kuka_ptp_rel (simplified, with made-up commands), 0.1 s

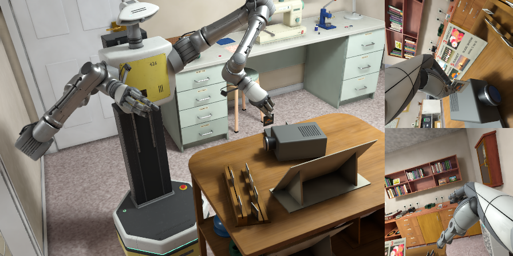R joints 51 58 -10 139 -144 82 -78, 572 -136 413, 63 63 -46, 78 -46 43, 104, tips 9 -10 133, 25 112 135, 7 113 135, -11 113 131. L joints 121 77 -123 129 -131 71 -109, 549 356 211, 14 53 -84, -99 9 -11, 0, tips 17 -42 134, 18 -57 136, 7 -48 68, -11 -46 60. Torso joints 675. Base. Camera 1604 -479 955, -78 36 -51, 46 88 -8

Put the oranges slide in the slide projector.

L: PTP_REL {A1 -0.18, A2 1.06, A3 -0.26, A4 -0.10, A5 0.82, A6 2.15, A7 1.67}
